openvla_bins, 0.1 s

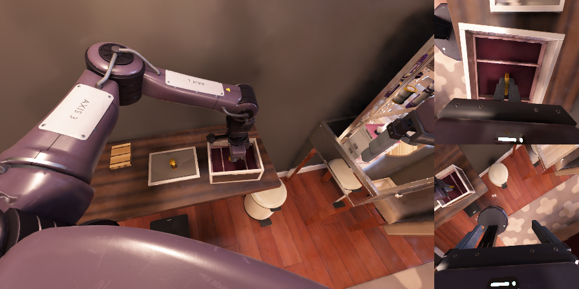R 337 31 315, 2 56 83, 96 21 -17, 110. L 64 51 693, -1 58 82, -9 -81 57, 7. Base. Head 17 53. Camera 1521, 1 -58 -81

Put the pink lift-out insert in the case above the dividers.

128 128 128 128 128 128 255 128 128 128 128 129 129 109 128 128 128 128 128
